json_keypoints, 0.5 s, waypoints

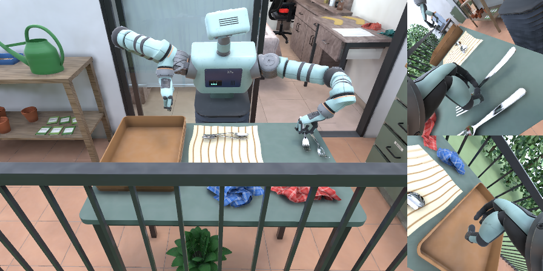R 559 -213 972, -13 0 -99, 99 0 -13, 7, tips 15 25 91, 15 54 92, 6 36 62. L 563 315 848, 0 0 -100, 0 100 0, 0, tips 14 -29 91, 16 -44 92, 6 -37 54. Base. Camera 1416 -46 1468, -81 -4 -59, -3 100 -2
{"right": {"points": [574.6, -212.9, 1091.4, 545.1, -213.0, 974.3, 572.1, -213.0, 970.6], "thumb": [14.7, 25.1, 90.7], "index": [14.6, 53.6, 91.9], "middle": [5.7, 36.4, 62.0]}, "left": {"points": [562.5, 314.3, 968.1, 562.7, 324.7, 848.2, 562.6, 304.7, 848.1], "thumb": [14.2, -29.3, 90.6], "index": [15.7, -44.4, 92.1], "middle": [5.6, -36.7, 54.5]}, "base": [0.0, 0.0, 0.000]}

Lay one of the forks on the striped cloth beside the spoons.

{"right": {"points": [574.6, -213.0, 1091.4, 544.7, -213.1, 974.3, 572.5, -213.1, 970.6], "thumb": [14.7, 24.9, 90.7], "index": [14.2, 53.6, 91.9], "middle": [5.7, 36.4, 62.1]}, "left": {"points": [562.4, 306.7, 1007.2, 562.4, 317.3, 887.3, 562.3, 296.7, 887.2], "thumb": [15.5, -34.7, 87.9], "index": [16.5, -40.5, 89.6], "middle": [5.6, -36.7, 54.4]}}
